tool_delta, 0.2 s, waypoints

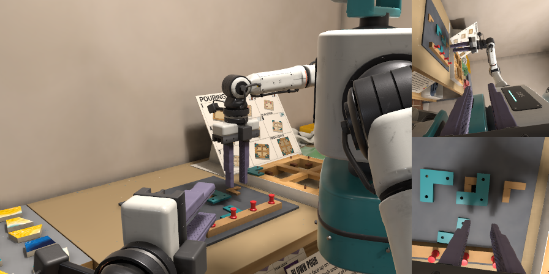R 77 380 1097, 0 100 0, 80 0 60, 38. L -7 207 505, 32 0 95, -1 -100 0, 30. Base. Camera 458, 0 23 97, 100 2 0

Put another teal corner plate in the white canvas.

R484468511501499502500 L500500500500500500500 B500500500
